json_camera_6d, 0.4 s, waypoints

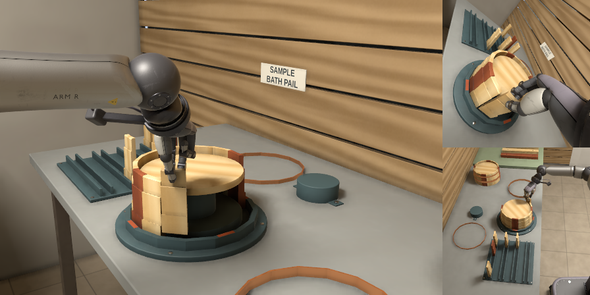R -75 40 721, 0 91 41, 23 -40 89, 4, tips 12 31 104, 20 47 106, 5 48 105, -8 36 47. Base. Camera 380, 0 -96 -29
{"arm": {"position": [-0.075, 0.040, 0.721], "rotation": [-0.973, -0.097, 0.209, 0.230, -0.398, 0.888], "gripper": 0.004, "thumb": [0.012, 0.031, 0.104], "index": [0.020, 0.047, 0.106], "middle": [0.005, 0.048, 0.105], "ring": [-0.008, 0.036, 0.047]}, "base": [0.000, 0.000, 0.000]}

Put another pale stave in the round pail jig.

{"arm": {"position": [-0.076, 0.040, 0.724], "rotation": [-0.970, -0.102, 0.223, 0.245, -0.395, 0.885], "gripper": 0.000, "thumb": [0.014, 0.043, 0.101], "index": [0.018, 0.039, 0.103], "middle": [0.004, 0.042, 0.102], "ring": [-0.008, 0.036, 0.047]}, "base": [0.000, 0.000, 0.000]}
